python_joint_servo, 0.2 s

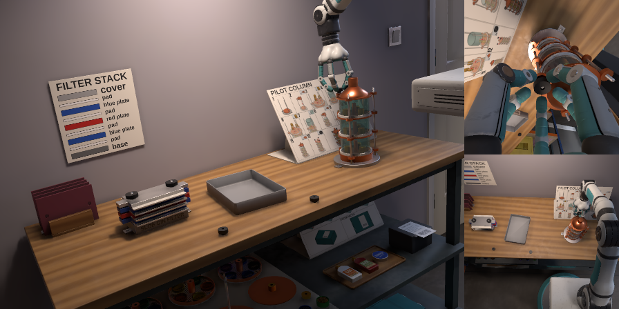R joints -2 36 89 0 64 -154, 617 18 263, -15 -1 -99, -90 41 14, 34, tips 0 -25 146, 23 -8 146, 15 21 146, -15 20 146, -24 -8 146. Torso joints 797. Base. Camera -537 1117 515, 84 -46 -28, -51 -85 -12
arm.servo_j([-0.031, 0.622, 1.548, 0.000, 1.123, -2.693])
arm.gripper.move(0.034)
arm.move_thumb(0.000, -0.025, 0.146)
arm.move_index(0.023, -0.008, 0.146)
arm.move_middle(0.015, 0.021, 0.146)
arm.move_ring(-0.015, 0.020, 0.146)
arm.move_little(-0.024, -0.008, 0.146)
torso.move(0.797)
base.move(0.000, 0.000, 0.000)

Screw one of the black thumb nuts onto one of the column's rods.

arm.servo_j([-0.031, 0.627, 1.553, 0.000, 1.113, -2.914])
arm.move_index(0.024, -0.008, 0.146)
arm.move_middle(0.014, 0.020, 0.147)
arm.move_ring(-0.014, 0.020, 0.146)
